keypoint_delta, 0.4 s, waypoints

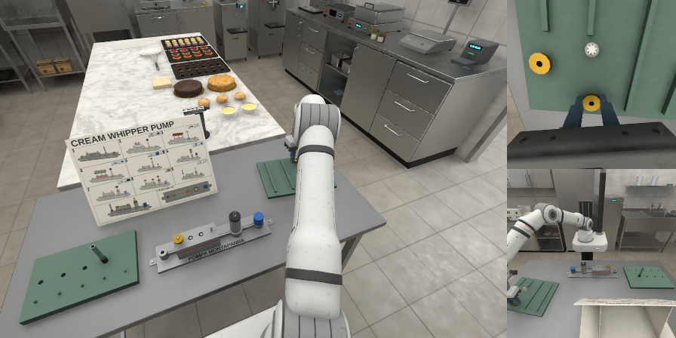R 184 687 796, 0 100 0, -93 0 -38, 27. Base. Camera 715, 0 68 73, 100 0 0

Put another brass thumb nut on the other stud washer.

R465471471494500499506500501
